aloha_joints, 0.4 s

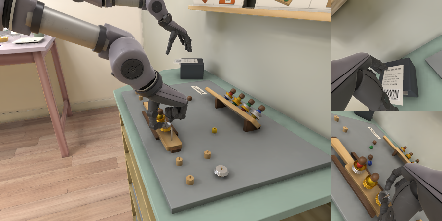R joints -23 39 88 56 -31 -26, 326 -489 46, 0 -1 -100, 98 22 0, 17, tips 15 23 109, 23 66 110, 5 44 66, -12 41 58, -27 39 54. L joints 31 -18 51 155 48 -165, 622 -25 130, 0 0 -100, -100 0 0, 96, tips 15 12 123, 26 -105 124, 5 -106 125, -16 -106 122, -40 -102 103. Torso joints 649. Base. Camera 97 -961 351, 39 81 -45, 90 -44 -2
[0.540, -0.313, 0.895, 2.714, 0.832, -2.877, 1.00, 0.015, 0.012, 0.123, 0.026, -0.105, 0.124, 0.005, -0.106, 0.125, -0.016, -0.106, 0.122, -0.040, -0.102, 0.103, -0.397, 0.683, 1.537, 0.975, -0.535, -0.447, 0.18, 0.015, 0.023, 0.109, 0.023, 0.066, 0.110, 0.005, 0.044, 0.066, -0.012, 0.041, 0.058, -0.027, 0.039, 0.054, 0.649, 0.000, 0.000, 0.000]

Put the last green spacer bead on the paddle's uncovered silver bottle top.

[0.540, -0.312, 0.898, 2.715, 0.833, -2.879, 1.00, 0.015, 0.012, 0.123, 0.026, -0.105, 0.124, 0.005, -0.106, 0.125, -0.016, -0.106, 0.122, -0.040, -0.102, 0.103, -0.425, 0.688, 1.680, 0.765, -0.592, -0.172, 0.18, 0.015, 0.024, 0.108, 0.022, 0.068, 0.110, 0.005, 0.044, 0.073, -0.012, 0.040, 0.065, -0.027, 0.037, 0.059, 0.649, 0.000, 0.000, 0.000]
